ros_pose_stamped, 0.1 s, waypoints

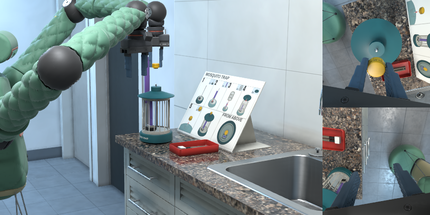R 555 -322 317, 0 1 -100, -89 -46 -1, 60. L 697 -75 321, 0 1 -100, 95 -31 0, 29. Base. Camera 125 -2059 524, 28 94 -18, 96 -29 0
right_pose: {position: {x: 0.5553, y: -0.3218, z: 0.3169}, orientation: {x: -0.856, y: 0.517, z: 0.001, w: 0.004}}
right_gripper: {position: 0.0602}
left_pose: {position: {x: 0.6970, y: -0.0748, z: 0.3208}, orientation: {x: -0.808, y: -0.589, z: -0.004, w: 0.001}}
left_gripper: {position: 0.0289}
base: {forward: 0.0000, left: 0.0000, turn_left: 0.000}

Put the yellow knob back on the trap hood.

right_pose: {position: {x: 0.5539, y: -0.3241, z: 0.3178}, orientation: {x: -0.858, y: 0.514, z: -0.001, w: -0.001}}
left_pose: {position: {x: 0.6988, y: -0.0722, z: 0.3111}, orientation: {x: -0.808, y: -0.589, z: -0.001, w: 0.001}}
left_gripper: {position: 0.0193}
base: {forward: 0.0000, left: -0.0001, turn_left: 0.000}
